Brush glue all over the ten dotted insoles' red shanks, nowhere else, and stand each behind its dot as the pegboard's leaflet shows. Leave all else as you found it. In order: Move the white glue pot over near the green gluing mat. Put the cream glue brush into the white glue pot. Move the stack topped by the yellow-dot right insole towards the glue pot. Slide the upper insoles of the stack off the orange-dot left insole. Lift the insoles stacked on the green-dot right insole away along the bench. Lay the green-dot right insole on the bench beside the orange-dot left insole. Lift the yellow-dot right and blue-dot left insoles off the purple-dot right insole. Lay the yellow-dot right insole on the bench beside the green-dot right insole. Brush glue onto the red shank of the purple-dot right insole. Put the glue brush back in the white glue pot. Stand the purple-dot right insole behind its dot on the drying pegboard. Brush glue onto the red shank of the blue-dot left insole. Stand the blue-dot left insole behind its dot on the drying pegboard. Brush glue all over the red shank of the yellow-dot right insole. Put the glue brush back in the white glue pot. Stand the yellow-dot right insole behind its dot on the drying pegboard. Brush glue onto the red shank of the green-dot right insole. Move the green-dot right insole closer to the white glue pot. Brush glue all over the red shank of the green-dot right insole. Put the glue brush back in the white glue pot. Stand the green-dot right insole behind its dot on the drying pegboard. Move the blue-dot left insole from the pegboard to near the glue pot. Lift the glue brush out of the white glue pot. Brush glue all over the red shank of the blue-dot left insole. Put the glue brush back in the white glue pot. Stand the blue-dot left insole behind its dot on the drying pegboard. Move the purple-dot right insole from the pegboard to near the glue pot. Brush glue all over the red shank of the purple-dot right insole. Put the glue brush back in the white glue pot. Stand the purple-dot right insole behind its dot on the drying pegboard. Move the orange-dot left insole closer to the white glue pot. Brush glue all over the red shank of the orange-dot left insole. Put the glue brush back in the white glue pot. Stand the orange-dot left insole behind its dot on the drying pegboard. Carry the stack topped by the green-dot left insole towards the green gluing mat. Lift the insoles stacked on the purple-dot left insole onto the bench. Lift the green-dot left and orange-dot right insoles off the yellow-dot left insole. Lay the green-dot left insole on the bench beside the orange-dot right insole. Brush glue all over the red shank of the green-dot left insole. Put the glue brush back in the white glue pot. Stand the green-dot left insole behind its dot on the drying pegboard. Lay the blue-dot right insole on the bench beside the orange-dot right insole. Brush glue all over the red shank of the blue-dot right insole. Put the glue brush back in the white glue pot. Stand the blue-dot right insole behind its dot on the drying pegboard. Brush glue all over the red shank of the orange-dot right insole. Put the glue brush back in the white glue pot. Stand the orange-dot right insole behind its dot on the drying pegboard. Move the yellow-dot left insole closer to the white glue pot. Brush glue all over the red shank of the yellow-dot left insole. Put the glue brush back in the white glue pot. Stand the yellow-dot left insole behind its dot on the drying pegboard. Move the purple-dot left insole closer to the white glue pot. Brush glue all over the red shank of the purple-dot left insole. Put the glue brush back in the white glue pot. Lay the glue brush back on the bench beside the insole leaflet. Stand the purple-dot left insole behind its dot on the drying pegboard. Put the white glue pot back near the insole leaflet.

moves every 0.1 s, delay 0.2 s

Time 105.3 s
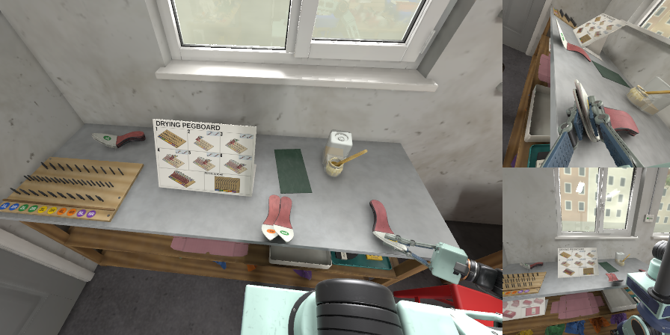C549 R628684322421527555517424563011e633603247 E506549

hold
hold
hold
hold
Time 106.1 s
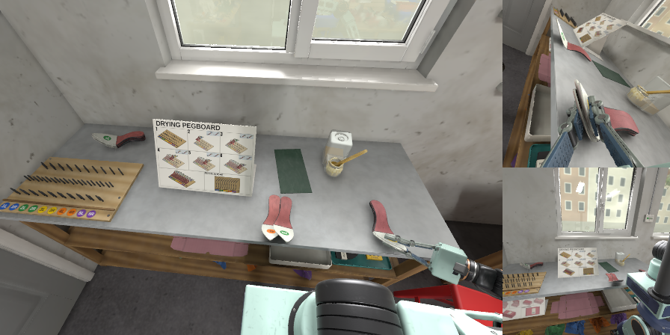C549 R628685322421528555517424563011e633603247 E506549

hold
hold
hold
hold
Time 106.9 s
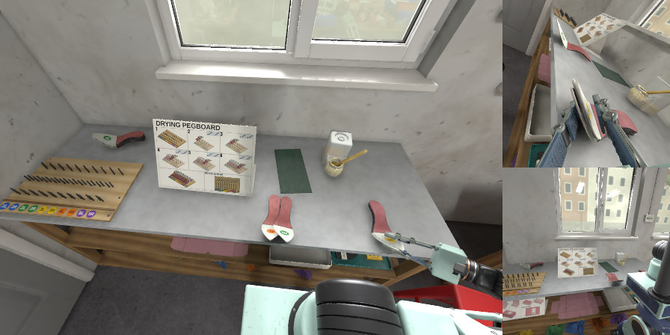C549 R628685322421528555517424563028e633603247 E506549

R525489480
R521481472500500500505
R507470465
R490461464501500499500
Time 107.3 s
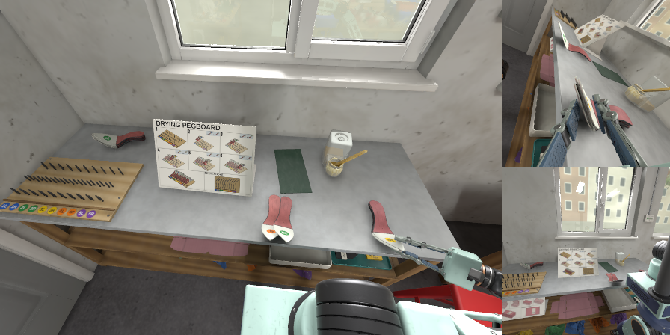C549 R636682317421528555517424563028e633604247 E506549

R473457473501501497500
R460461486500502496500e483437462
R450471500499501496500e481445473
R445483512499499496500e484457486
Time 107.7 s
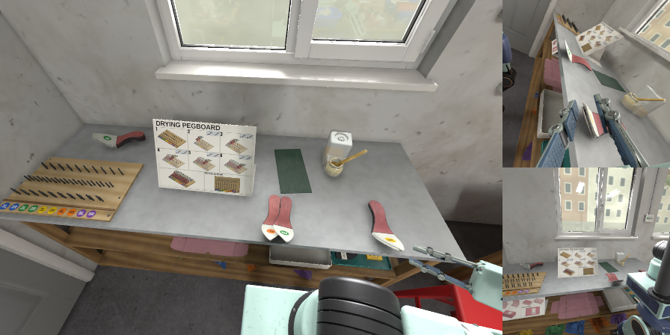C549 R633666303423529556516423562033e630585233 E506549

R446496522499499496500
R456504524499499497500
R470507520
R485506513
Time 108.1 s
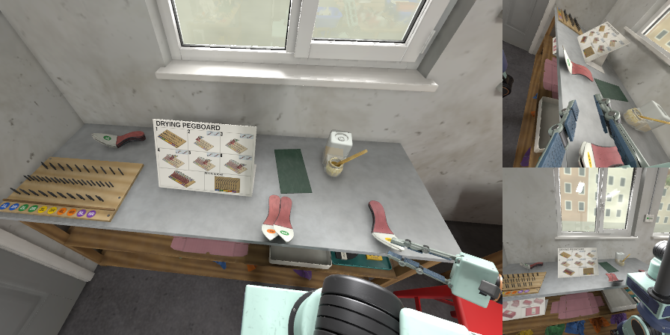C549 R610658306425536556511423563033e624566225 E506549

R494503506
hold
R500500501
hold
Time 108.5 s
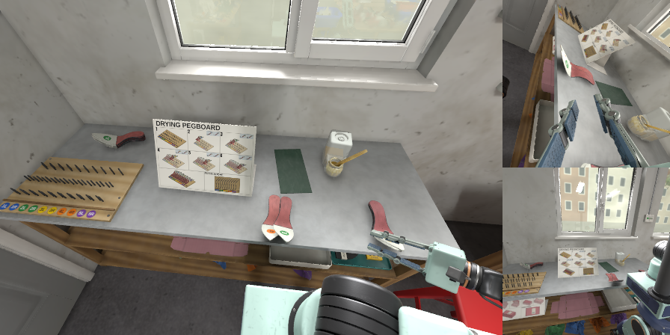C549 R602660312425537556510423564033e624565227 E506549

hold
hold
B500502500
B500507500
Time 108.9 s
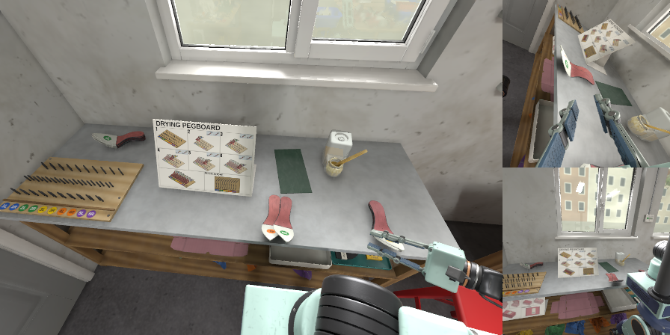C549 R602660312425537556510423564033e625565227 E506549

B499513500
B499519500
B499523500
B499527500
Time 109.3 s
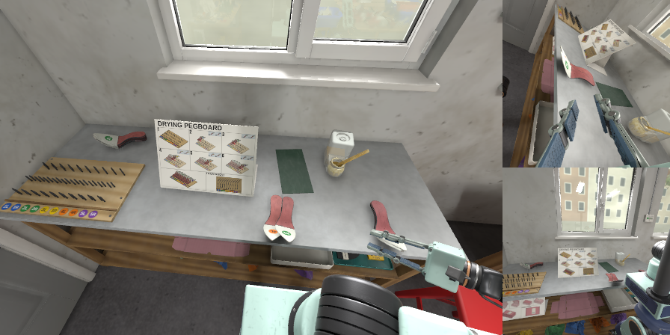C549 R602660312425536556510423564033e624565227 E506549

B499530500
B498533500
B498535500
B498536500
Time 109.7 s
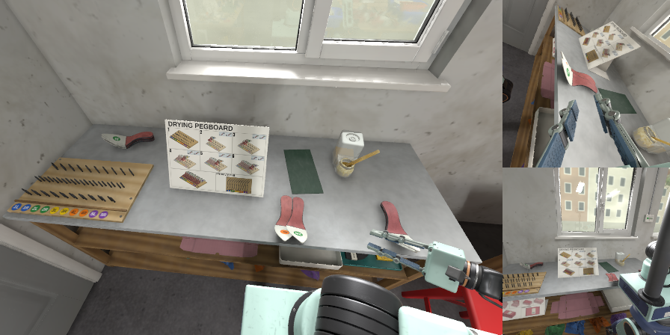C549 R601660312425536556510423564033e624565228 E506549

B499535500
B499534500
B499532500
B498530500
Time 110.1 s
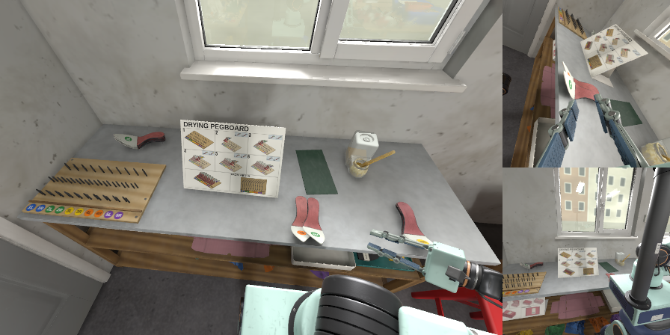C549 R602660312425537556510423564033e625565227 E506549

B498527500
B499523500
B500517500
B500512500
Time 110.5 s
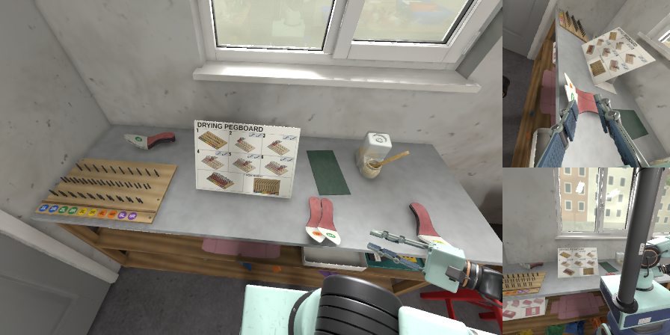C549 R602660312425537556510423564033e625565227 E506549

B499507500
hold
hold
hold
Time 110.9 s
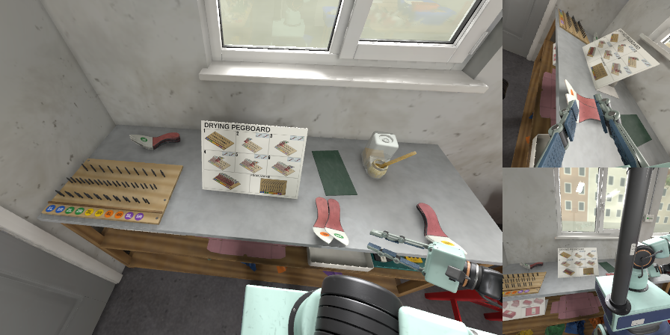C549 R602660312425537556510423564033e625565227 E506549

hold
hold
R498507502500500501492
R495515504
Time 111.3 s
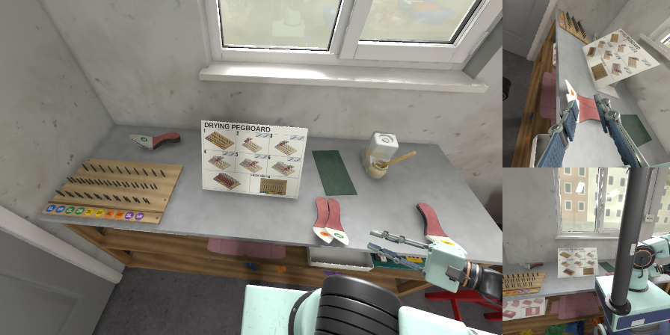C549 R602660312425537556510423564033e625565227 E506549

R493522505500501502500
R492526505500502503500
R492528506499502503500
R491528507499501502500
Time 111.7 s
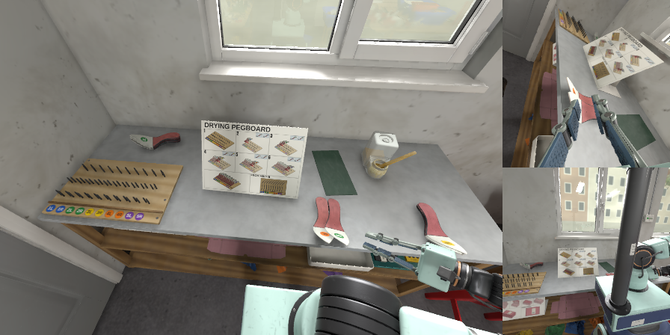C549 R600666314425535556512424563025e627571229 E506549

R490525508500501502500
R489522509500501502500
R485517511
R483511513
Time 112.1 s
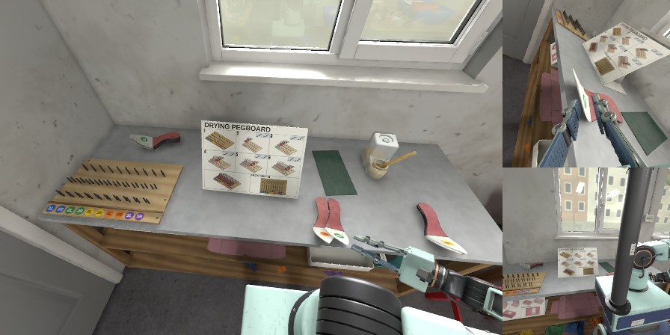C549 R596678317424532557516424563025e630582231 E506549

R485507512
R489505510
R494503506
hold
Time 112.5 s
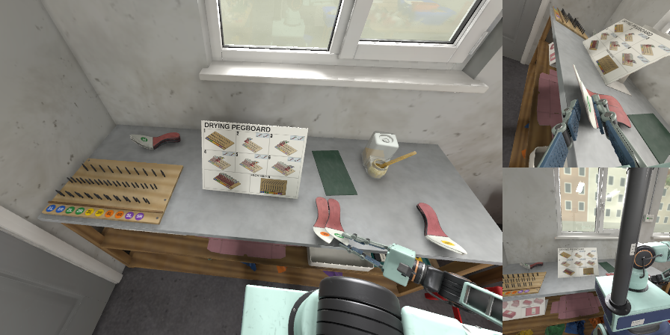C549 R589683321424531557517425564025e631588234 E506549

hold
R500500500500500500475
hold
hold
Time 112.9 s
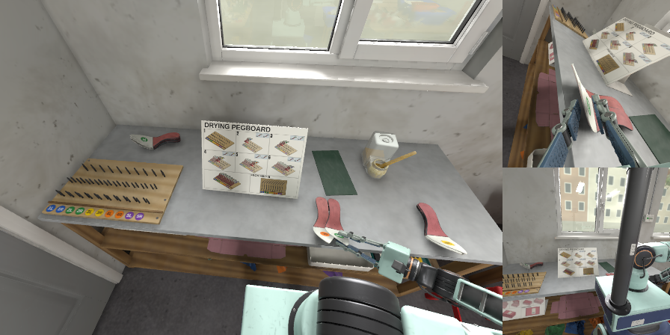C549 R587684323424531557517425564025e631589235 E506549

hold
hold
hold
hold
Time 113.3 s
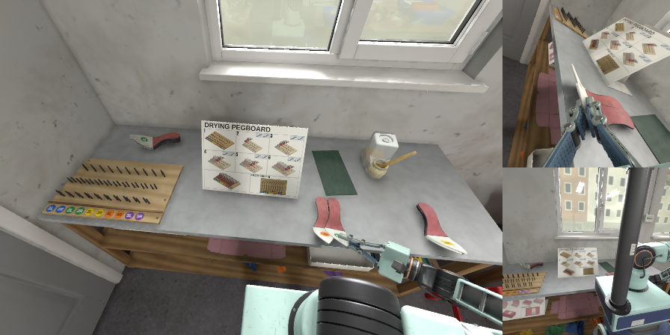C549 R587684323424531557517425564004e631589235 E506549

hold
R501493499e498495494
R504487499500500499500
R514488499500498498500
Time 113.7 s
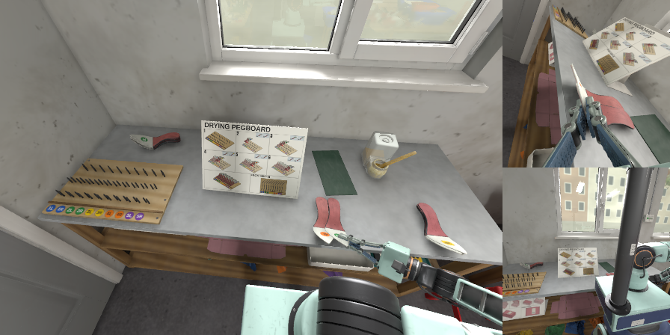C549 R587684323424531557517425564003e631589235 E506549

R524493499500497497500
R530497498500496497500
R529500497500497496500
R521505498500498497500
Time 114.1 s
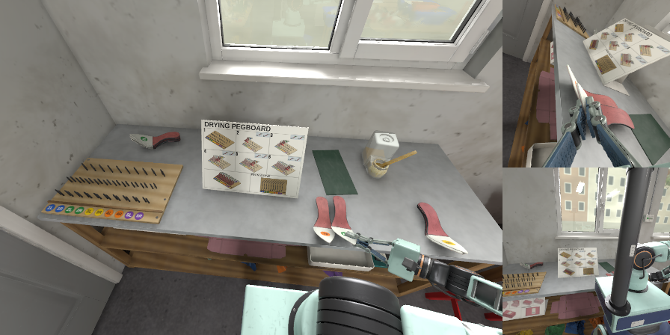C549 R593679323424534556513425564003e631583235 E506549

R512509499501498498500
R505510500
R502509500
R500505500
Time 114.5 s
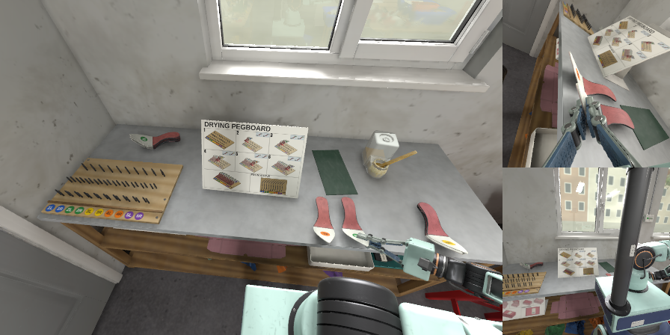C549 R603681322423537553507424564003e632584239 E506549

hold
hold
R500500500
hold
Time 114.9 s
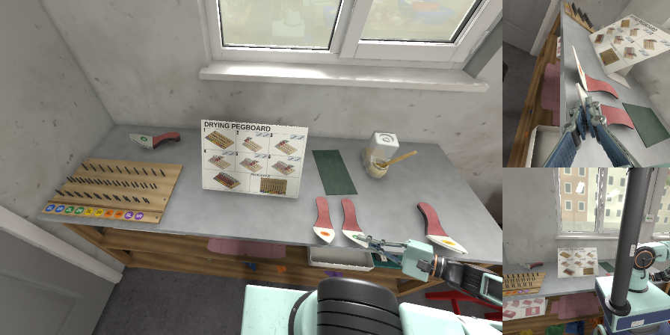C549 R603683322423537553507424564003e632586240 E506549

hold
R500500500500500500515
hold
hold
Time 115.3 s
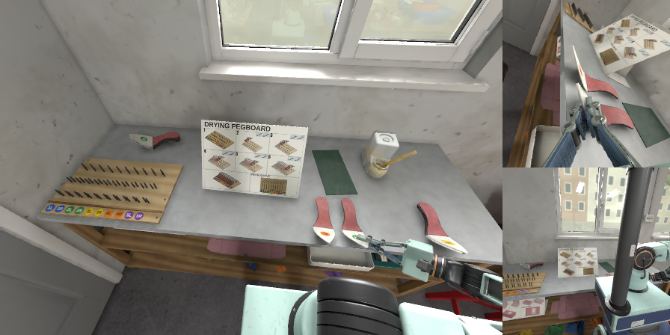C549 R603683322423537553507424564003e632586240 E506549

hold
hold
hold
hold
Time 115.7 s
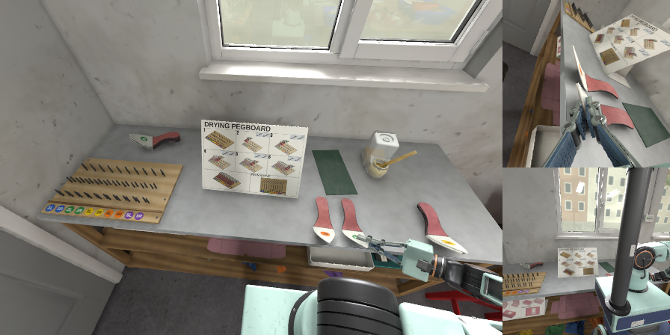C549 R603683322423537553507424564003e632586240 E506549

hold
R503498498
R510495493
R519491490500500498500
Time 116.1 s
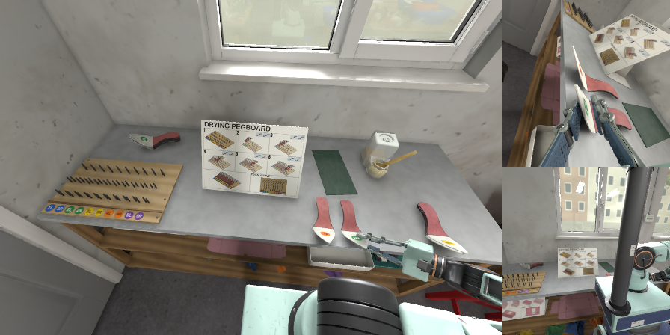C549 R603683322423537553507424564021e632586240 E506549

R528487489500499494500
R532485497501496487540
R530486511502492478540
R525488521502489472540e494460516
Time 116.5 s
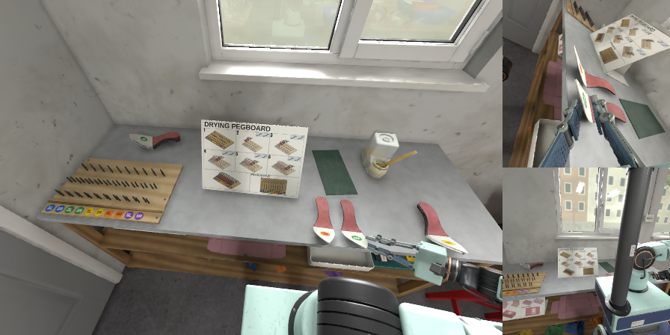C549 R611679318425540552503423564021e631582238 E506549

R520489524501488471540
R517490524500487471528
R514492525499485472500
R510493525498484473500
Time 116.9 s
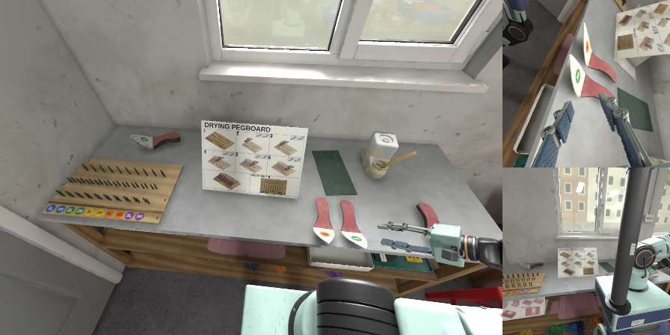C549 R622675326438565544465427559058e629567245 E506549

R506494525497482473500
R502496525495482474500
R499497526493481475500
R495498526492480477500
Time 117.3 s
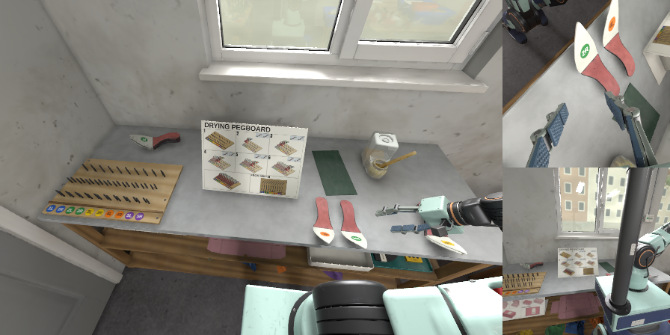C549 R626672336461587529425452546072e622550261 E506549

R491499526491480478500
R490500522491484481500
R490501516493489487500
R494501509496493493500
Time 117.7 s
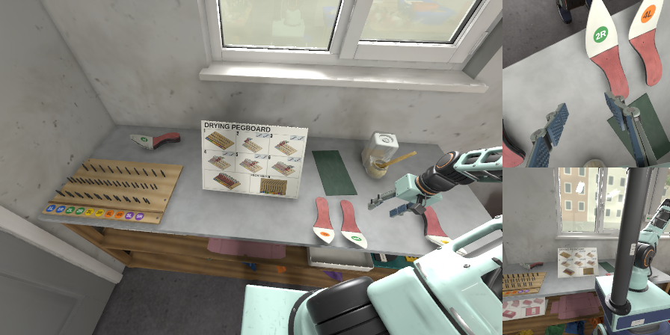C549 R624672348489599512404486522072e608539284 E506549

hold
hold
hold
hold
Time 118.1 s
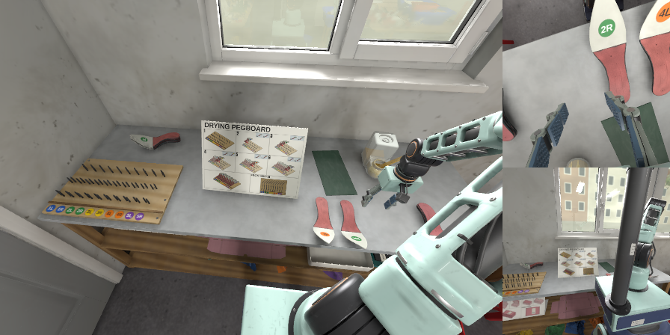C549 R622672352501600505401500511072e600536294 E506549

B500499500
B500495500
B500490500
B500486500
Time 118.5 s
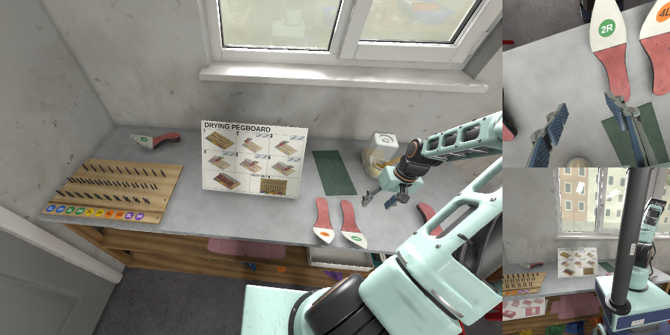C549 R622672352500600505401500511072e600536294 E506549

R500500500 B500481500
B501477500
B501473500
B501470500
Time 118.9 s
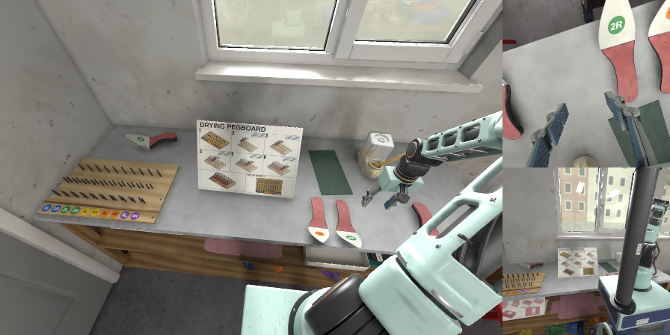C549 R622672352501600505401500511072e600536294 E506549

B500467500
B500466500
B500465500
B501464500
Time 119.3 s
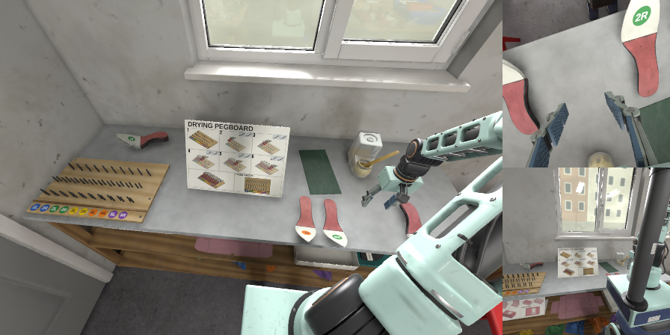C549 R621672352500600505401500511072e600536294 E506549

B501463501
B501463501
B500466500
B500468500
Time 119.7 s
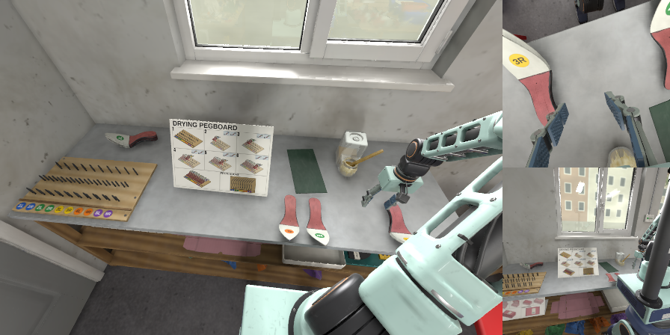C549 R621672352500600505401500511072e600536294 E506549

B501471500
B501473500
B500477500
B500481500
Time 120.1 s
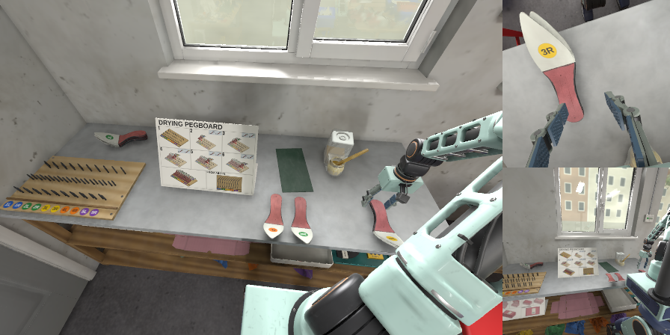C549 R621672352500600505401500511072e600536294 E506549

B500486500
B500490500
hold
hold
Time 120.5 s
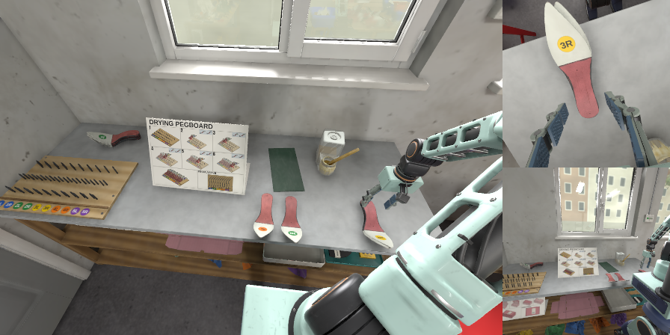C549 R621672352500600505401500511072e600536294 E506549

hold
hold
hold
R499507499500499500500
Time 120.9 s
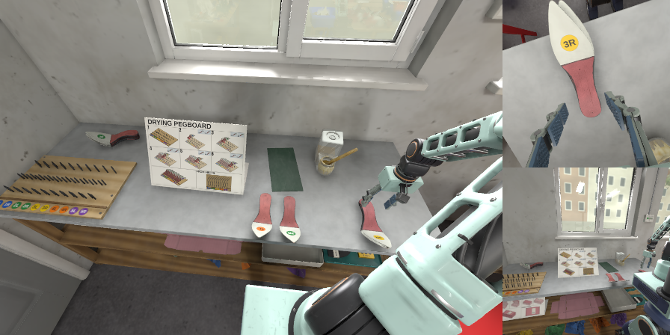C549 R621672352500600505401500511072e600536294 E506549

R499515499
R499520499500499500500
R500521499
R500520499
